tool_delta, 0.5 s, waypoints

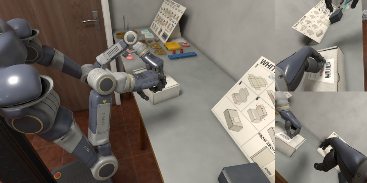R 49 421 530, 41 88 23, 77 -47 44, 60, tips 15 9 124, 23 84 125, 6 84 125, -10 40 66, -22 39 59. L 77 511 737, 16 98 -12, -80 20 56, 0, tips 16 -47 122, 25 -51 126, 5 -48 124, -10 -42 58, -22 -41 52. Base. Camera 598, -2 62 78, 100 3 0

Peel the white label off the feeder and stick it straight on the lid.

R501500501500500500501t500500500i500500500m500500500r500500499l500500500 L448471500500500500500t502487495i496510496m500506497r500499498l500499498 B500500500
